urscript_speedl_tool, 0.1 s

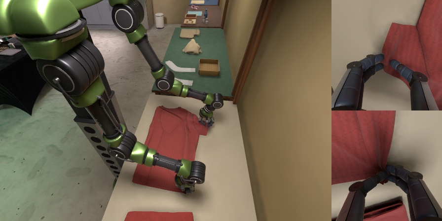R 69 921 288, 15 99 -3, 97 -16 -18, 0, tips 0 -6 142, 12 7 145, -12 7 144. L 257 912 725, 17 98 -3, -97 18 17, 14, tips 0 17 146, 12 -15 146, -12 -14 146. Base. Camera 1748, -3 72 69, 100 5 0

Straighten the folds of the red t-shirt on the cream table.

speedl(in_tool([0.000, 0.000, 0.000, 0.00, 0.00, 0.00]), a=5) # right
rq_move(255) # right
set_thumb([0.000, 0.000, 0.000]) # right
set_index([0.000, 0.000, 0.000]) # right
set_middle([0.000, 0.000, 0.000]) # right
speedl(in_tool([0.000, -0.001, -0.005, 0.00, 0.00, 0.00]), a=5) # left
rq_move(216) # left
set_thumb([0.000, 0.000, 0.000]) # left
set_index([0.000, 0.000, 0.000]) # left
set_middle([0.000, 0.000, 0.000]) # left
set_base([0.000, 0.000, 0.00])
